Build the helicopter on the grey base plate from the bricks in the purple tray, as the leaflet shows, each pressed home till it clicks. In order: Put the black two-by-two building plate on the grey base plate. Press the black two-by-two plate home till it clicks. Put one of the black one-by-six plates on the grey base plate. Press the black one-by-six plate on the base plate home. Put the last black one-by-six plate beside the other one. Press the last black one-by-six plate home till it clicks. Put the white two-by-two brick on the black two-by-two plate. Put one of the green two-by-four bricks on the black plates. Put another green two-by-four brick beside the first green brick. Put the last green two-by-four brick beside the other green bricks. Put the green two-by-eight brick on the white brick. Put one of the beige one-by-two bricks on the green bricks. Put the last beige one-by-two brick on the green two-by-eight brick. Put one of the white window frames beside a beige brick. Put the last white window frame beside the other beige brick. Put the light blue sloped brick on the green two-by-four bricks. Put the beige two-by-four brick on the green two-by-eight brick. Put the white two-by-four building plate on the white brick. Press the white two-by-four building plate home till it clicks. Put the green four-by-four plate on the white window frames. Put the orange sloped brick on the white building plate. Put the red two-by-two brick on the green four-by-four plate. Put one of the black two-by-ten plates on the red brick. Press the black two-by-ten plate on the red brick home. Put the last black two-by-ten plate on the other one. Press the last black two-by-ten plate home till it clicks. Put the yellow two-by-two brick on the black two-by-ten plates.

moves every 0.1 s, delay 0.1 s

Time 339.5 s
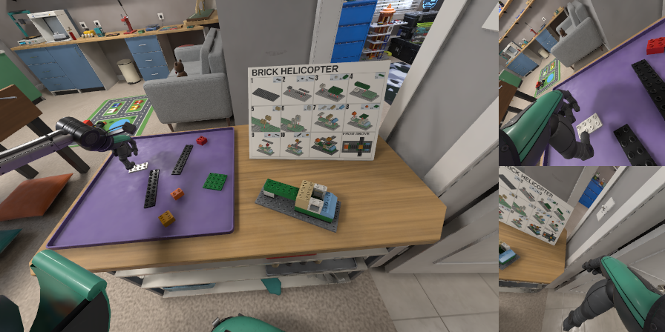C545 R597525264499600500536500593096t515488623i521606624m504606625r487607622l472604602e624533188 L388604362500600499526500403027t516482607i516424608m506457574r490460566l479461560e377539257

L500508500
hold
hold
hold
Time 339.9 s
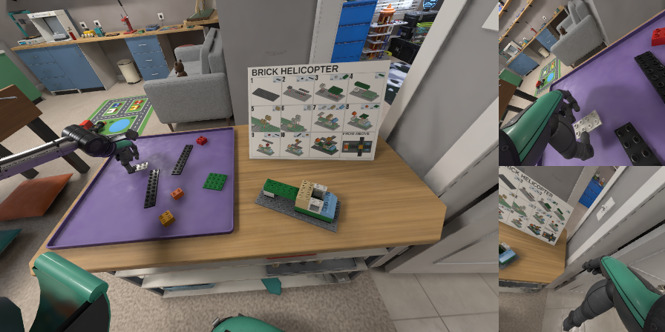C545 R597525264499600500536500593096t515488623i521606624m504606625r487607622l472604602e624533188 L387609363499600500526500404027t516482607i516424608m506457574r490460566l479461560e377538258

L499503499
L499507498
L499510499
L499511499
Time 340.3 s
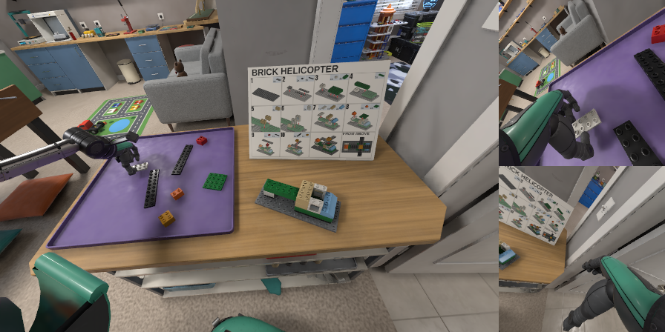C545 R597525264499600500536500593096t515488623i521606624m504606625r487607622l472604602e624533188 L387611362499600500526500404027t516482607i516424608m506457574r490460566l479461560e377538258

L500509500
L500506500
L500503500
hold
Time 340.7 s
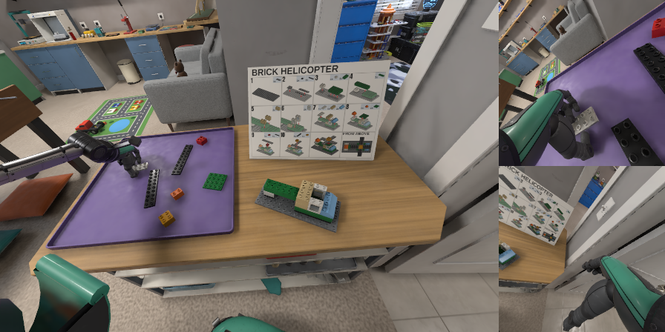C545 R597525264499600500536500593096t515488623i521606624m504606625r487607622l472604602e624533188 L387614363499600500526500403027t516482607i516425607m506457574r490460566l479461560e378538259

L500502499500500500500
Lt500497500i500502501
Lt501495500i501504501
hold
Li501505501
Li500505501
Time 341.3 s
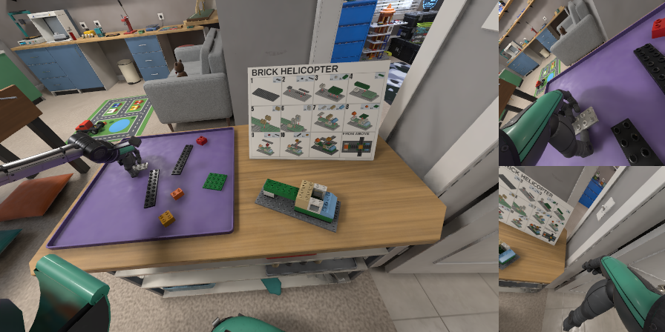C545 R597525264499600500536500593096t515488623i521606624m504606625r487607622l472604602e624533188 L387614363499600501526501404021t517478607i517428607m506457574r490460566l479461560e378538259

Lt500499500i500505500
Lt499504500i500505500
Li500502500
Lt500497499i500503499m500500499r500500499l500500499
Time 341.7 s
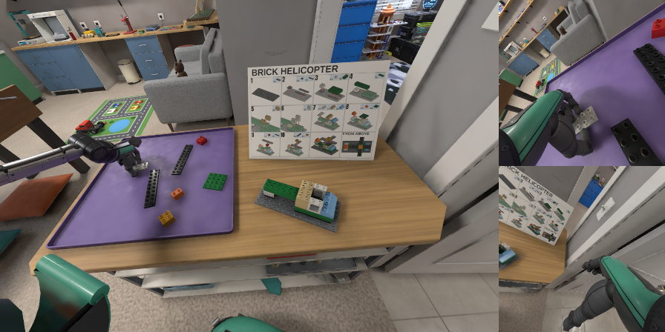C545 R597525264499600500536500593096t515488623i521606624m504606625r487607622l472604602e624533188 L387614363499600501526501404018t517477606i517433607m506457574r490460566l479461560e378538259

Lt501490498i501506498m500500497r500500497l500500497
Lt501487497i501509496l501500497
Lm500500497r500500497
Lt501489497i502511496m500500497r500500497l501499498
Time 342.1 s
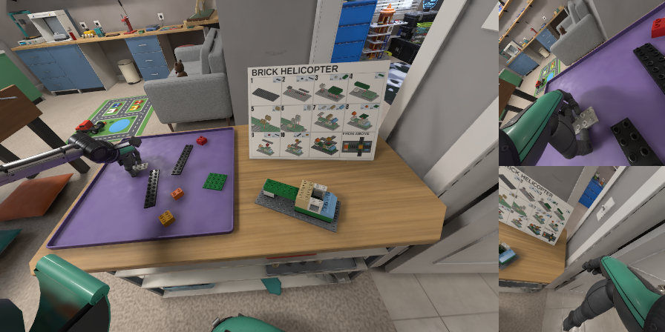C545 R597525264499600500536500593096t515488623i521606624m504606625r487607622l472604602e624533188 L387614362499600501526501403016t516476606i517434607m506457572r490460564l478461557e378538259

Lm500500497l501499498
Lm500500497r500500497l500500498
L500500500m500500497r500500497l500500498
L500492500
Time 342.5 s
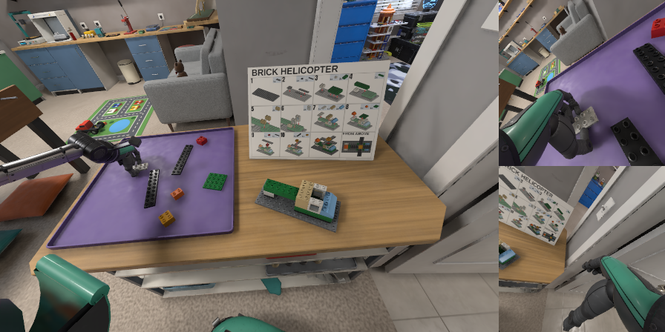C545 R597525264499600500536500593096t515488623i521606624m504606625r487607622l472604602e623533188 L387614362499600501526501403016t517476607i518434608m506457568r490460561l479460555e378538259

L502482500500502500500i502512495m500500497r500499497l500499498
L512475497500507500500
L523475493500512500500
L531481491500517499500m500499498r500499499l500499498
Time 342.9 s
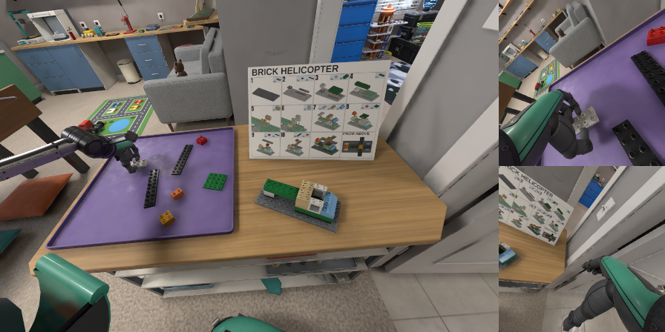C545 R597525264499600500536500593096t515488623i521606624m504606625r487607622l472604602e624533188 L389607362499600500522501402016t517476607i518434608m506456565r490459558l478459553e377538256

L534489490500519499500
L536494489500520500500
L536495489500519500500t500489495m500499499r500499499
L536496489500519499500
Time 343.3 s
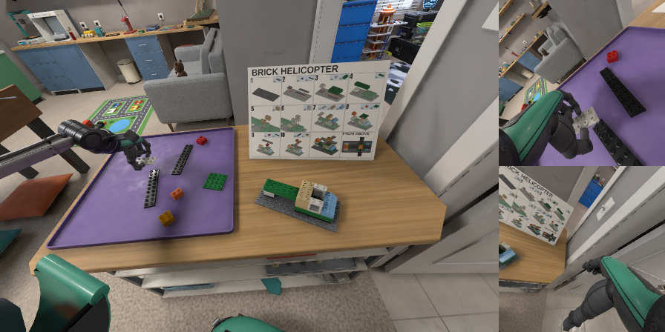C545 R597525264499600500536500593096t515488623i521606624m504606625r487607622l472604602e624533188 L403602358499600501495501400016t517476607i518434608m506455563r490458557l478458551e376539253

L537496489500520499500
L536496489500520500500e501502502
L536496489499519500500
L536496489499519499500
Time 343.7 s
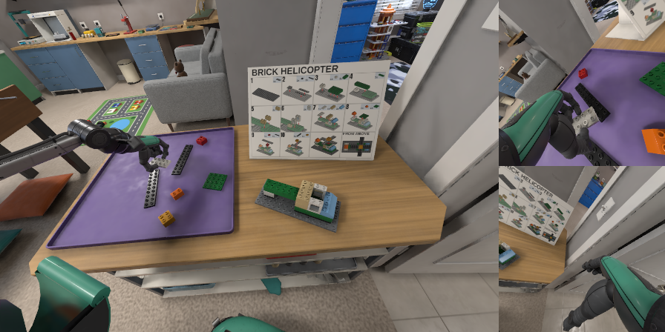C545 R597525264499600500536500593096t515488623i521606624m504606625r487607622l472604602e624533188 L419600353499600501467501406016t517475607i518434608m506455562r490458556l478458551e376539254

L536496489500520499500
L536496489500520499500
L536496489499519499500
L536496489499519500500
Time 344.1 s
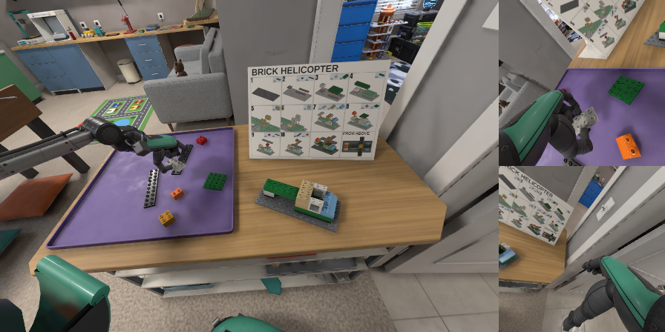C545 R597525264499600500536500593096t515488623i521606624m504606625r487607622l472604602e624533188 L437598348500600501438501422016t517475607i518434608m506455562r490458556l478458551e378537259

L535496490500520500500
L536496490500520499500
L536496489500519499500
L536496489500519500500
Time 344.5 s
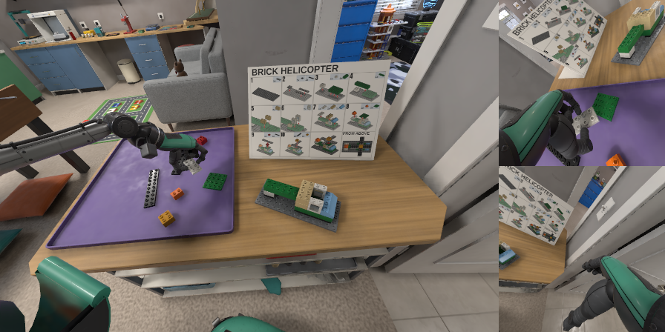C545 R597525264499600500536500593096t515488623i521606624m504606625r487607622l472604602e624533188 L450597344500600500420500440016t517475607i518434608m506455562r490458556l478458551e380535265

L535496489500519500500
L535495489500519499500
L536495489500520499500e514491525
L536496489500520500500
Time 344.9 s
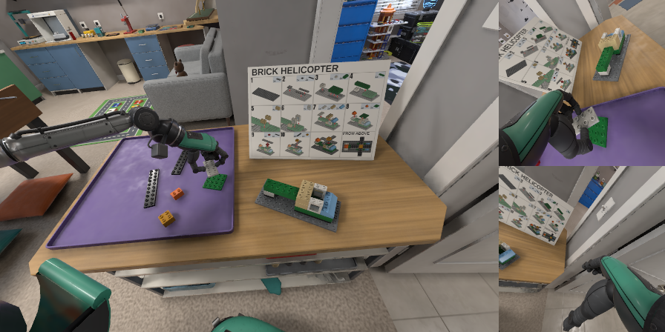C545 R597525264499600500536500593096t515488623i521606624m504606625r487607622l472604602e624533188 L466595339500600501406500465016t517475607i518434608m506455562r490458556l478458551e384533274

L535496490500519500500
L535497489499519500500
L536496489499519499500
L536496490500519499500
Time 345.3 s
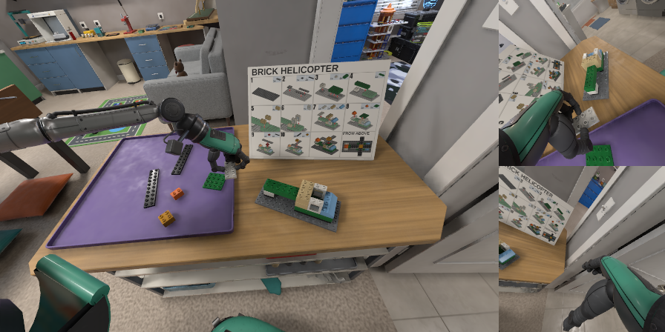C545 R597525264499600500536500593096t515488623i521606624m504606625r487607622l472604602e624533188 L482593335500600500400500494016t517475607i518434608m506455562r490458556l478458551e392529285

L535496490500519500500e529493525
L535496489500519500500e531494524
L535498489500519499500e530497521
L532504490500518499500e532500520
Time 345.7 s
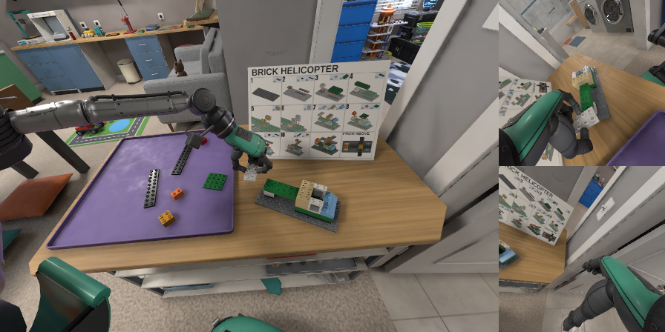C545 R597525264499600500536500593096t515488623i521606624m504606625r487607622l472604602e624533188 L497592330500600500403500523016t517475607i518434608m506455562r490458556l478458551e404527296

L527508492500515500500e528503516
L516512495500508500500e518506510
L505512499
L500508500
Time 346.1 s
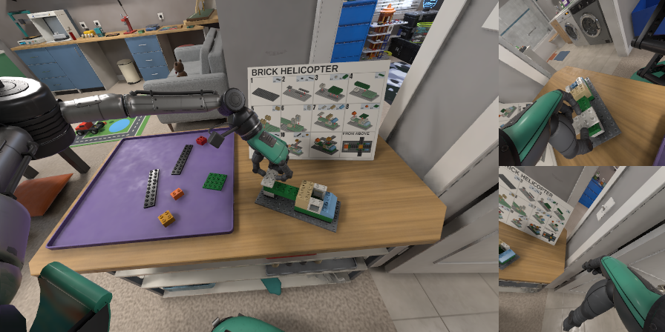C545 R597525264499600500536500593096t515488623i521606624m504606625r487607622l472604602e623533188 L509595327500600500410500543016t517475607i518434608m506455562r490458556l478458551e416528303

hold
hold
hold
L498503500501501500500
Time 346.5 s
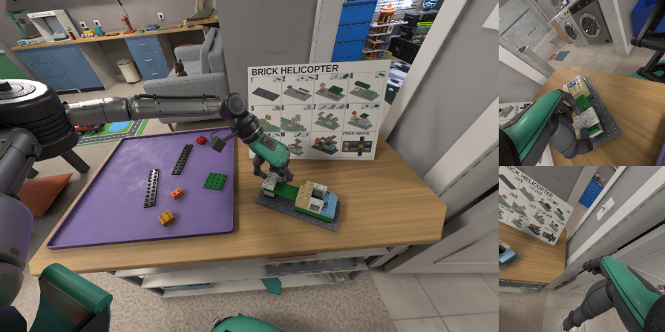C545 R597525264499600500536500593096t515488623i521606624m504606625r487607622l472604602e624533189 L509597327500600500410500543016t517475607i518434608m506455562r490458556l478458551e416529303

L496506501
L498507501
L501506501
L502505501
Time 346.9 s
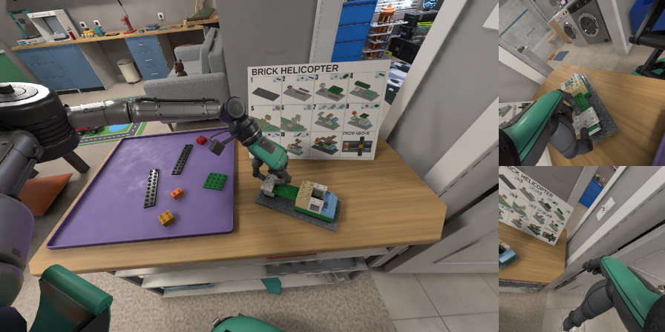C545 R597525264499600500536500593096t515488623i521606624m504606625r487607622l472604602e624533188 L508600327500600501410500543016t517475607i518434608m506455562r490458556l478458551e416530303

L502503501
L501502500
hold
hold
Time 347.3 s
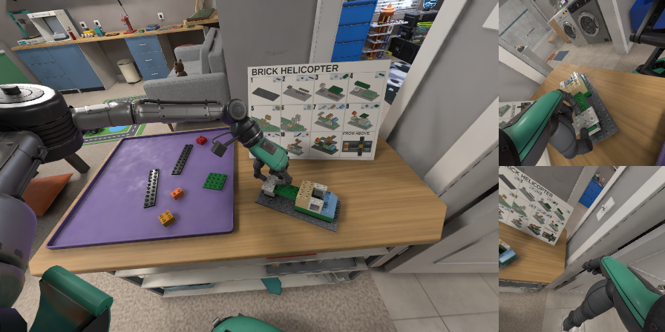C545 R597525264499600500536500593096t515488623i521606624m504606625r487607622l472604602e624533189 L509601327500600501410500543016t517475607i518433608m506455562r490458556l478458551e417530303

Lt499492497i501509496r500499500
L500499500t500497499i501503499r500499500
Lt500501500i500499500r500501500
Lt500502500r500501500
Lt500503500i500498500
L500500499t500503500i500498500
hold
Li499496500m500501503r500501502l500501501
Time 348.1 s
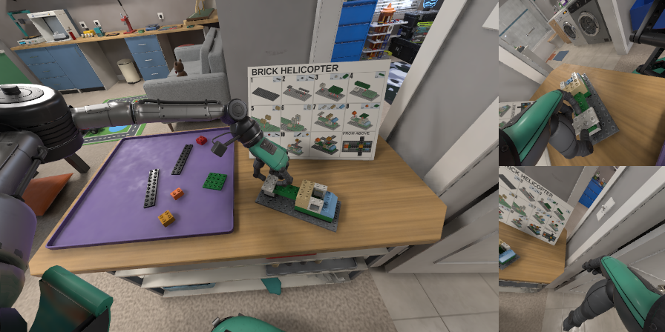C545 R597525264499600500536500593096t515488623i521606624m504606625r487607622l472604602e624533188 L509601327500600501410500544021t517479607i518431608m506455562r490458556l478458551e417530303

L500497500i499495500
L500494500t500496499i499503500m500502511r500501510l501503509
L500492500501501500500t501490499i501511500m500501510l501502508
L499492501501502500500t501487499i501512500
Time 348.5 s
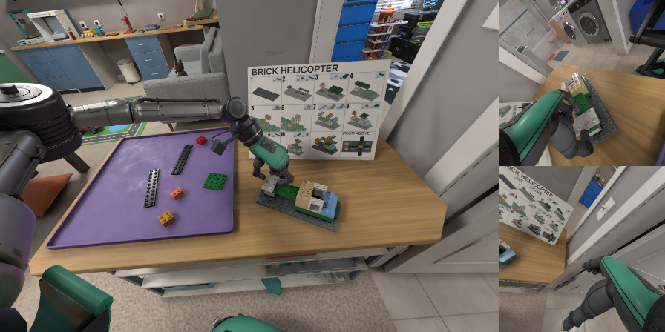C545 R597525264499600500536500593096t515488623i521606624m504606625r487607622l472604602e624533188 L509599327500600501410500544019t517477607i517430608m506457570r491460562l479461556e416530303

Li501506500
L499498501i500504500
Li500501499
Lt500506499i501505498m500500499r500500499
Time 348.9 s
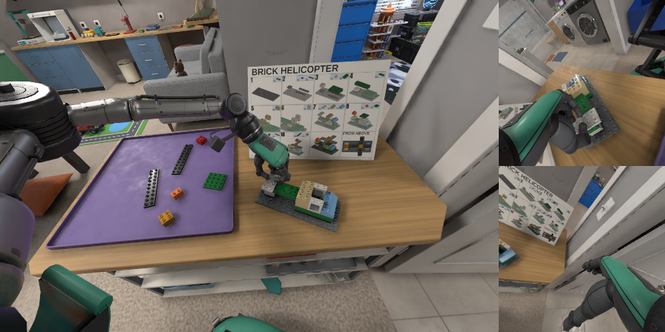C545 R597525264499600500536500593096t515488623i521606624m504606625r487607622l472604602e624533188 L508598328500600502411500545002t518466606i518440608m506457574r490459566l479461559e416529303

L500502500t500504500i500501500m499500500r500501500
L500504500t500499500
L500504499t500495499i500502499m500500499r500500499l500500499
L500504499t501491496i502507496m501500497r500500497l500500497
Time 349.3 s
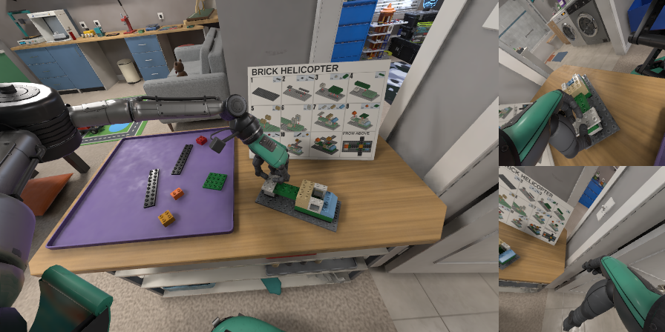C545 R597525264499600500536500593096t515488623i521606624m504606625r487607622l472604602e624533189 L508598328500600502411500545003t518468606i518442607m506457574r490460566l479461559e416530303

L500505500t501490495i502510495l501500497
L500506500t501493497i501506498m500500497r500500497l501499497
L499506500t499504503i498493504m500500503r500500502l500500502
L499507500i498491506m500500502
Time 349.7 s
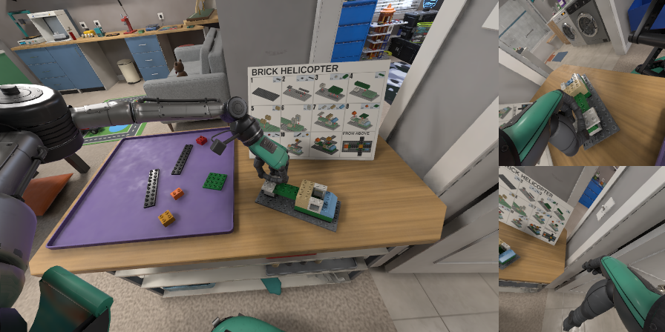C545 R597525264499600500536500593096t515488623i521606624m504606625r487607622l472604602e624533189 L509600328501600502411500545000t519460603i520448603m507457571r491460563l479461556e417530304

L499508501t499505504i498490506r500500502l500500503
L500510501t499506504i498490506m500500501r499500501e502500501
L500512501i497490506
L499512500t498506504i497489507r500500501
